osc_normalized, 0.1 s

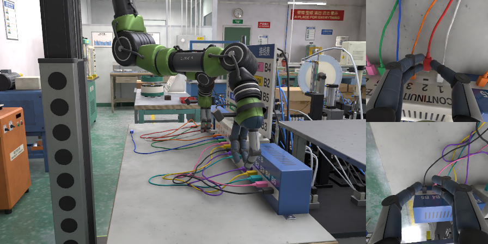R 417 -567 133, 0 9 -100, -12 99 9, 19, tips 0 -19 145, 12 18 147, -12 17 147. L 427 -1 74, 0 -7 -100, 2 100 -7, 10, tips 0 14 144, 12 -13 147, -12 -13 146. Base. Camera 183 -1253 383, 12 97 -22, 99 -12 0

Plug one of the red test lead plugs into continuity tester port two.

[0.000, 0.000, 0.000, 0.000, 0.000, 0.000, 0.69, 0.000, 0.000, 0.000, 0.000, 0.000, 0.000, 0.000, 0.000, 0.000, 0.015, 0.000, -0.011, 0.000, 0.000, 0.000, 1.00, 0.000, 0.000, 0.000, 0.000, 0.000, 0.000, 0.000, 0.000, 0.000, 0.000, 0.000, 0.000]
